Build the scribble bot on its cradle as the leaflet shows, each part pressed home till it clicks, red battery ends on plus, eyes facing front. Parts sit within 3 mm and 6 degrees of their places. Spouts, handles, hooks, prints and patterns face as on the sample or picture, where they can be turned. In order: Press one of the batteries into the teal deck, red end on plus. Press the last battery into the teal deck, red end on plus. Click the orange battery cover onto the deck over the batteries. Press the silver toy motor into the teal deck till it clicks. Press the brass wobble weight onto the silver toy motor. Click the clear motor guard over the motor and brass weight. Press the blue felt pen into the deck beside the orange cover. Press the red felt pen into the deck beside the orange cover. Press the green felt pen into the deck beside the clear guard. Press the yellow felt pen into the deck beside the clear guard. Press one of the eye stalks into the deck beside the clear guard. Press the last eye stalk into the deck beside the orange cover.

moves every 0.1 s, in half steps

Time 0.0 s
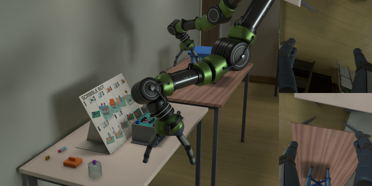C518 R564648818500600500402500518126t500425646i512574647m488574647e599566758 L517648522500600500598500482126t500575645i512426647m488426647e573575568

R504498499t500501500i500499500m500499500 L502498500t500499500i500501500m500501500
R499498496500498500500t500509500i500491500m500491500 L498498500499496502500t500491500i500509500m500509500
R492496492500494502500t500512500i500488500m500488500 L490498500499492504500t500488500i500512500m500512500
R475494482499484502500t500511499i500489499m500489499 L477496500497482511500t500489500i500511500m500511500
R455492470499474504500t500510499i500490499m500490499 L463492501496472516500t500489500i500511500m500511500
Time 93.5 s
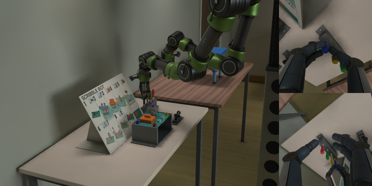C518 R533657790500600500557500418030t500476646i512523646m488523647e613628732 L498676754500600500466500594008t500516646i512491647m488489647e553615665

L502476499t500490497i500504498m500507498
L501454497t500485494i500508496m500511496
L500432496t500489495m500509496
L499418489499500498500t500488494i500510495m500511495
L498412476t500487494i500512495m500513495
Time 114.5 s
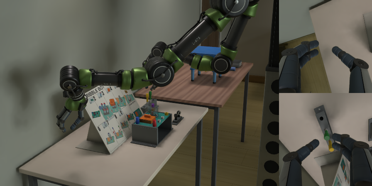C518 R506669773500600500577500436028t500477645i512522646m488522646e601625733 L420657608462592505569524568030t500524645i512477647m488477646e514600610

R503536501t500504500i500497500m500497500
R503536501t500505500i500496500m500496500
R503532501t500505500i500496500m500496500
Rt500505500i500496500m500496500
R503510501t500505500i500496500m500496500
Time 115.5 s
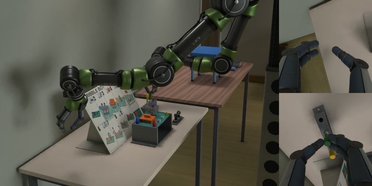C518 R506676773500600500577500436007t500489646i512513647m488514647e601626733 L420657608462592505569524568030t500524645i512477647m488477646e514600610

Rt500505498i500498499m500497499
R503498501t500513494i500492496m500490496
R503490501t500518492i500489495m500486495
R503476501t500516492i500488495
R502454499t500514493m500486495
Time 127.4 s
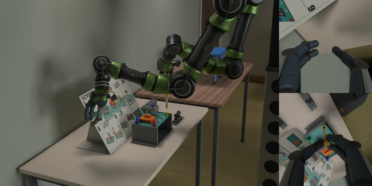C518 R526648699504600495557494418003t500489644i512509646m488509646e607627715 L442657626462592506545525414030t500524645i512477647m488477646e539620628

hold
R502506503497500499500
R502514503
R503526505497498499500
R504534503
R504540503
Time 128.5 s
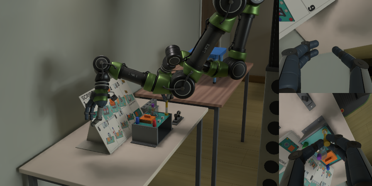C518 R525662700504600494558492419003t500489644i512509646m488509646e612628717 L442657626462592507545525414030t500524645i512477647m488477646e539620628

R503572501
R503558501
R503542501
R504532500
R504526500
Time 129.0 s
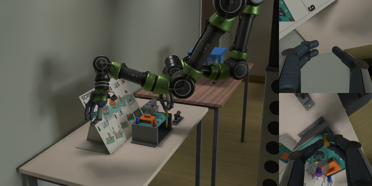C518 R525674699504600494558492419003t500489644i512509646m488509646e614629718 L442657626462592507545525414030t500524645i512477647m488477646e539620628

R504522500
R503520501
R503520501
hold
hold
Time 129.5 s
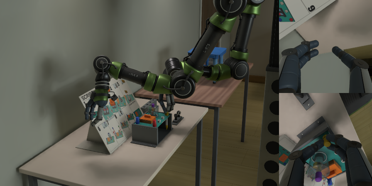C518 R525676699504600494558493419002t500490643i512510645m488509646e614629718 L442657626462592507545525414030t500524645i512477647m488477646e539620628

hold
R505508502t500518491i500484493m500484493
R505500502t500511495i500490496m500491496
R505498502t500497500i500502500m500503499
Rt500488502i500511501m500512501
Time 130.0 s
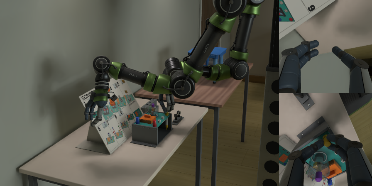C518 R525676699504600493558492419006t500488643i512512645m488511645e614629718 L441657626462592507545525414030t500524645i512477647m488477646e539620628

Rt500487502i500512501m500513501
R504496500t500489502i500511501m500512501
R503486501t500496501i500505500m500505500
R504476503i500501500m500501500
R506458510t500506498i500495499m500494499 L503498501
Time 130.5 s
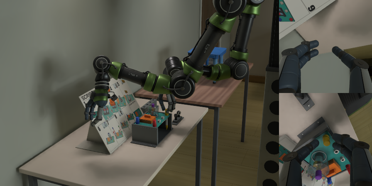C518 R526674700504600494558492419029t500477645i512523646m488523646e614629718 L442657626462592507545525414030t500524645i512477647m488477646e539620628

R515446526501502502500t500503500i500498500m500497500
R532456558504502503500t500506498i500496499m500496499
R550480589505502504500t500513495i500490497m500491497
R563508612506502503500t500501500i500499500m500499500
R567528623t500504499i500496499m500495499
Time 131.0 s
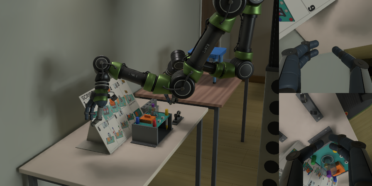C518 R533669713502600496557495418012t500486643i512516645m488516645e622630721 L442657626462592507545525414030t500524645i512477647m488477646e539620628

R566544621506502503500t500492503i500505502m500505502
R563556616
R556564599506500503500
R545564580
R530554554505500504500
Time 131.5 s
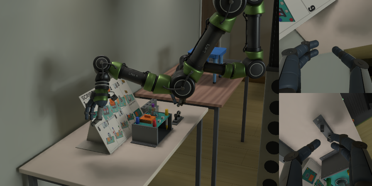C518 R543680734501600498557498418022t500480645i512519646m488519646e638630724 L442657626462592507545525414030t500524645i512477647m488477646e539620628

R519542530
R510526513
R505514504
hold
hold
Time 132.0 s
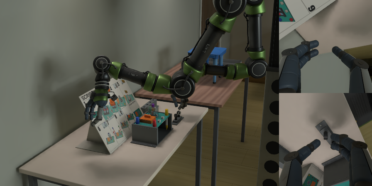C518 R545685736500600500557500418023t500480645i512520646m488520646e641629723 L442657626462592506545525414030t500524645i512477647m488477646e539620628

hold
R503502501500504500500
R502508499502506499500
R502518499502510499500
R502526499502512499500
R502534499500510500500
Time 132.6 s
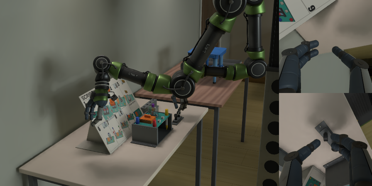C518 R545688736500600500552500415023t500480645i512520646m488520646e640629723 L442657626462592506545525414030t500524645i512477647m488477646e539620628

R503536501t500503500i500496500m500496500
R503532501500504500500
R503524501t500504500i500496500m500495500
Rt500504500i500496500m500495500
R502506499i500496500m500495500
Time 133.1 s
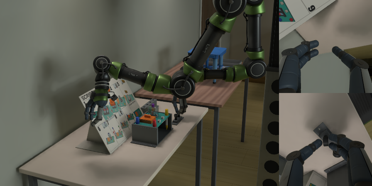C518 R545693736500600500550500413012t500485645i512515646m488514647e640629723 L442657626462592506545525414030t500524645i512477647m488477646e539620628

Rt500504500i500496500m500495500
Ri500495500m500495500
Rt500499500i500495500m500499500
Rt500502499i500498499m500498499
Rt500507498i500497498m500495498
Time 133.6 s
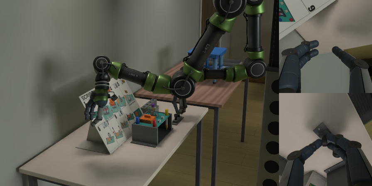C518 R545693736500600500550500413008t500485645i512511647m488511647e640629723 L442657626462592507545525414030t500524645i512477647m488477646e539620628

Rt500511496i500495497m500493497
Ri500494497m500493497
R503490501i500492497m500491497
R502478499500498500500
R503458494500494500500
